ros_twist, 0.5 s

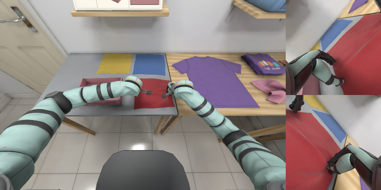R 524 -162 773, 3 0 -100, 100 0 3, 0, tips 13 31 104, 18 39 104, 4 37 105. L 531 35 783, 1 0 -100, -100 -1 -1, 52, tips 13 -7 105, 18 -71 105, 4 -72 105. Base. Head 0 45. Camera 180 0 1280, 54 0 -84, 0 -100 0

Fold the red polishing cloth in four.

right_twist: {linear: {x: 0.000, y: 0.000, z: 0.000}, angular: {x: 0.00, y: 0.00, z: 0.00}}
right_gripper: {position: 0.000}
right_thumb: {thumb_x: 0.000, thumb_y: 0.000, thumb_z: 0.000}
right_index: {index_x: 0.000, index_y: 0.000, index_z: 0.000}
right_middle: {middle_x: 0.000, middle_y: 0.000, middle_z: 0.000}
left_twist: {linear: {x: 0.011, y: -0.002, z: -0.002}, angular: {x: 0.00, y: 0.00, z: 0.00}}
left_gripper: {position: 0.052}
left_thumb: {thumb_x: 0.000, thumb_y: 0.000, thumb_z: 0.000}
left_index: {index_x: 0.000, index_y: 0.000, index_z: 0.000}
left_middle: {middle_x: 0.000, middle_y: 0.000, middle_z: 0.000}
cmd_vel: {linear: {x: 0.000, y: 0.000}, angular: {z: 0.000}}
head: {pan: 0.00, tilt: 0.00}
